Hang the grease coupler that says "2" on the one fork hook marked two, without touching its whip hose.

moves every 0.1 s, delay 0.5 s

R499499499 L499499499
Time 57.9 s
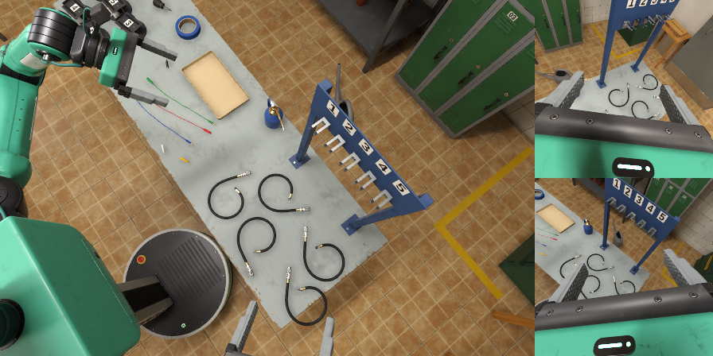C577 R512629225533559574593467485110e521664127 L451657340585552489493489401110e337689367

hold
R500501500
R502503503
R504505505500499501500
R506508507500498502500
R508511509500498502500e503512505
R510513511501498502500e503516508
R512516514501498503500e503516508
R513519515501498503500e502517507
R514524516500498503500e502520507 L498500499
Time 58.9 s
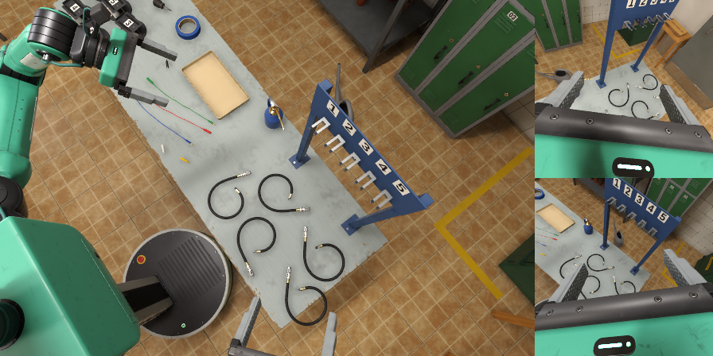C577 R514632227531559574594468486110e521666127 L451657340585552489493489401110e337689367

R516527517500498504500e502524508
R518531518501498504500e500526507
R518536518501499504500e499530507
R518540517501499504500e497530506
R518544517501499505500e495531505
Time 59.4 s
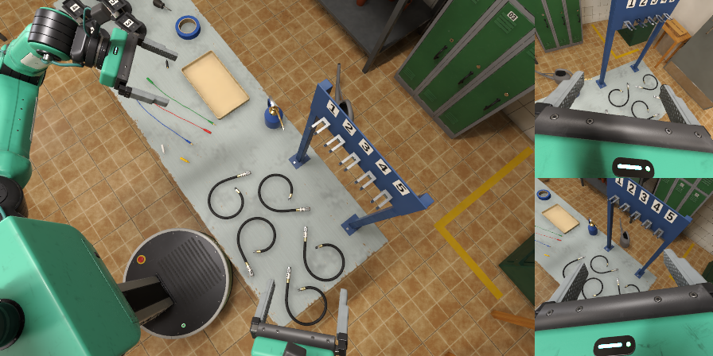C577 R521641235525560576596473490110e523675130 L451657340585552489493489401110e337689367

R517548516500499505500e494533505
R517553514500499504500e491535503
R516557512500500504500e488536501
R514561510500501504500e485536499
R511564507500501504500e483536498
